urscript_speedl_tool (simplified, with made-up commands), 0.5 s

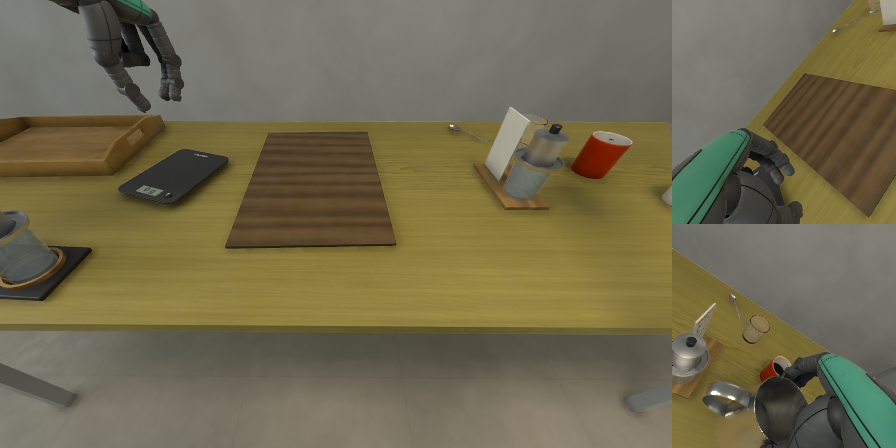R 578 79 387, 0 100 0, 16 0 99, 65, tips 15 7 125, 24 88 125, 6 86 125, -10 43 56, -22 42 51. L -234 109 361, 0 100 1, -34 1 -94, 27, tips 15 -25 125, 23 -68 126, 6 -67 126, -10 -40 66, -22 -39 59. Base. Head 0 24. Camera 528, 0 69 73, 100 0 0

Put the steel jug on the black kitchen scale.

right: speedl(in_tool([0.212, -0.046, 0.013, 0.00, 0.00, -0.32]), a=5)
right: rq_move(125)
right: set_thumb([0.000, 0.000, 0.000])
right: set_index([0.000, 0.000, 0.000])
right: set_middle([0.000, 0.000, 0.000])
right: set_ring([0.000, 0.000, 0.000])
right: set_little([0.000, 0.000, 0.000])
left: speedl(in_tool([0.000, 0.000, 0.000, 0.00, 0.00, 0.00]), a=5)
left: rq_move(182)
left: set_thumb([0.000, 0.000, 0.000])
left: set_index([0.000, 0.000, 0.000])
left: set_middle([0.000, 0.000, 0.000])
left: set_ring([0.000, 0.000, 0.000])
left: set_little([0.000, 0.000, 0.000])
set_base([0.000, 0.000, 0.000])
set_head([0.00, 0.00])
